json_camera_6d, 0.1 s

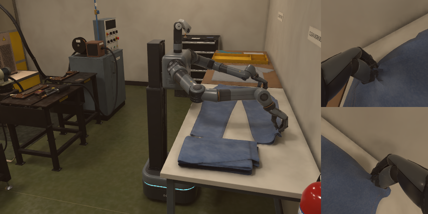R 657 120 1536, 2 92 38, 97 8 -25, 0, tips 17 46 121, 24 58 125, 6 57 124, -13 52 121. L 855 -134 2299, 11 91 39, -99 15 -7, 0, tips 18 -43 120, 25 -58 123, 6 -57 122, -13 -56 121. Base. Camera 1590, -2 -93 -37
{"right": {"position": [0.657, 0.120, 1.536], "rotation": [0.258, -0.372, 0.892, 0.966, 0.076, -0.247], "gripper": 0.000, "thumb": [0.017, 0.046, 0.121], "index": [0.024, 0.058, 0.125], "middle": [0.006, 0.057, 0.124], "ring": [-0.013, 0.052, 0.121]}, "left": {"position": [0.855, -0.134, 2.299], "rotation": [0.128, 0.373, -0.919, -0.985, 0.154, -0.075], "gripper": 0.000, "thumb": [0.018, -0.043, 0.120], "index": [0.025, -0.058, 0.123], "middle": [0.006, -0.057, 0.122], "ring": [-0.013, -0.056, 0.121]}, "base": [0.000, 0.000, 0.000]}

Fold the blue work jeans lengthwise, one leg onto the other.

{"right": {"position": [0.658, 0.120, 1.536], "rotation": [0.258, -0.372, 0.892, 0.966, 0.077, -0.247], "gripper": 0.000, "thumb": [0.021, 0.071, 0.107], "index": [0.023, 0.038, 0.116], "middle": [0.006, 0.049, 0.120], "ring": [-0.013, 0.052, 0.121]}, "left": {"position": [0.857, -0.132, 2.301], "rotation": [0.129, 0.373, -0.919, -0.985, 0.153, -0.076], "gripper": 0.000, "thumb": [0.021, -0.063, 0.110], "index": [0.024, -0.042, 0.117], "middle": [0.006, -0.051, 0.120], "ring": [-0.013, -0.055, 0.121]}, "base": [0.000, 0.000, 0.000]}
